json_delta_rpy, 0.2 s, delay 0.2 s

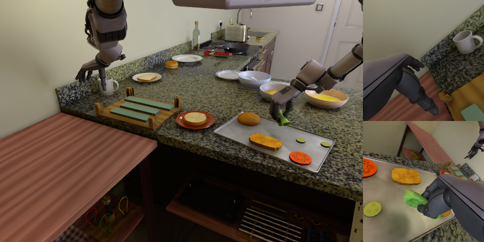R 152 -438 62, 0 0 -100, 38 92 0, 1, tips 15 36 124, 21 52 125, 5 52 125, -11 47 122, -28 49 109. L 734 152 163, 18 14 -97, -87 -45 -22, 96, tips 15 12 123, 26 -105 124, 5 -106 125, -16 -106 122, -40 -102 103. Base. Camera -383 378 530, 75 -47 -47, -53 -85 -1

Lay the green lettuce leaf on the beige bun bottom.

{"right": {"position": {"x": 11.3, "y": 10.8, "z": 13.1}, "grip": 0.00}}
